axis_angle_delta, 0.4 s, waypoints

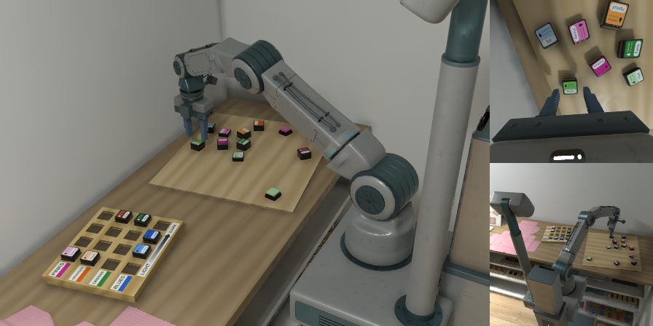R 697 -199 57, 0 0 -100, -100 4 0, 46. Base. Camera -220 945 877, 46 -70 -54, -85 -52 -5

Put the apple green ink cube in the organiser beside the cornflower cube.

position: 0.1 -0.2 -0.3; rotation: -0.75 -0.65 0.10 0.2
